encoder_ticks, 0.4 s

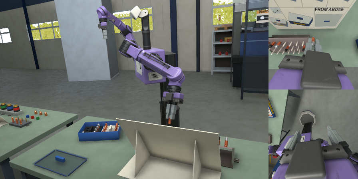R joints 170 40 55 88 34 -159 112, 353 -234 1441, 0 0 -100, 0 -100 0, 94. L joints 123 28 -87 113 118 -77 -87, 142 706 1048, 30 31 -90, 64 -77 -5, 13. Torso joints 833. Base. Camera 482 1618 1478, -17 -95 -27, -98 20 -8
3980,2509,2676,3050,2440,243,3318,94,3451,2366,1053,3335,3393,1173,1056,13,833,0,0,2048

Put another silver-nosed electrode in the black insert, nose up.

3980,2510,2676,3051,2440,244,3318,94,3407,2166,1136,3362,3333,1214,1154,0,834,0,0,2048
